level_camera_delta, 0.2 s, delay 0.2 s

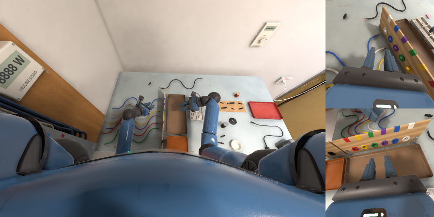R 134 690 374, -79 62 4, 6 0 100, 28. L -88 701 397, 46 62 64, 81 0 -59, 28. Base. Camera 798, 0 88 47, 100 0 0

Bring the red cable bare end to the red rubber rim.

R500501500 L487503499500524500500 B500500500
